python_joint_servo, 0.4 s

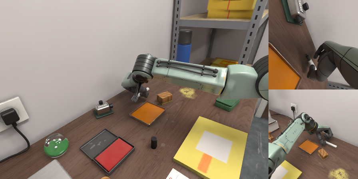R joints -17 57 38 -41 -66 11, 876 94 817, 1 -57 -82, 100 2 0, 16, tips 22 31 128, 23 81 130, 8 52 88, -13 49 78. Torso joints 506. Camera 467 583 1204, 58 -65 -49, -76 -65 -4
arm.servo_j([-0.299, 0.988, 0.658, -0.722, -1.160, 0.199])
arm.gripper.move(0.016)
arm.move_thumb(0.022, 0.031, 0.128)
arm.move_index(0.023, 0.081, 0.130)
arm.move_middle(0.008, 0.052, 0.088)
arm.move_ring(-0.013, 0.049, 0.078)
torso.move(0.506)

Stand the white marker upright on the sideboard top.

arm.servo_j([-0.299, 0.992, 0.602, -0.737, -1.119, 0.236])
arm.gripper.move(0.015)
arm.move_thumb(0.023, 0.032, 0.128)
arm.move_index(0.023, 0.080, 0.130)
arm.move_middle(0.008, 0.052, 0.089)
arm.move_ring(-0.013, 0.048, 0.080)
